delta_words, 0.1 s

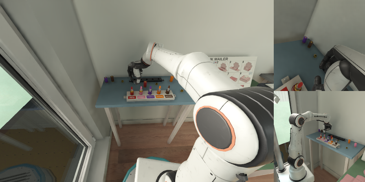R -27 432 580, -11 99 -3, -51 -3 86, 14, tips 24 41 155, 24 92 156, 9 62 105, -14 57 94, -30 55 85. Base. Camera 515, 0 67 74, 100 0 0

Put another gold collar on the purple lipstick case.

R left 33 down 16 away 36 cw 1 close 1t500501500i500499500m500500500r500500500l500500500 B500500500
